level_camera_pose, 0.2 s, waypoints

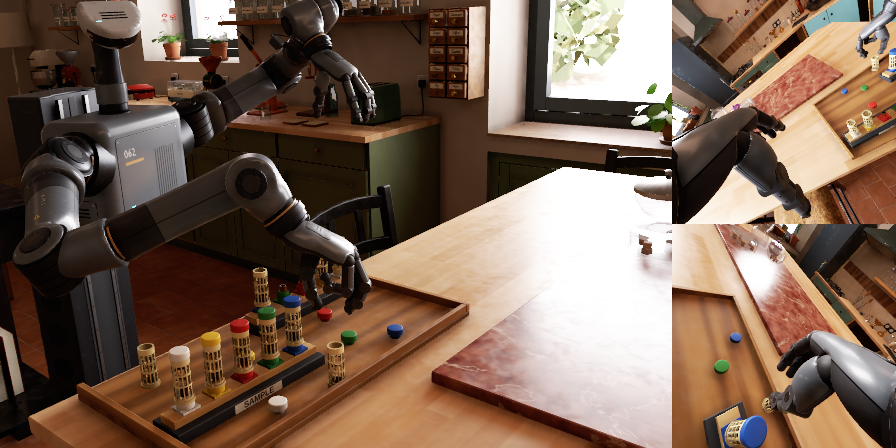R -22 420 952, 0 100 1, 100 0 -9, 33, tips 17 22 123, 26 71 125, 6 71 125, -13 40 66. L -3 215 1462, 0 100 0, -80 0 59, 96, tips 17 13 122, 29 -106 123, 6 -107 125, -18 -107 121. Camera 549, -1 30 95, 100 4 0
R494605488500600501600500491033t500500500i500500500m500500500r500500500 L499554615500600500420500559096t500500500i500500500m500500500r500500500

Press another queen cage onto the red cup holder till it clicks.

R494608481500600500599500489033t500501500r500500499
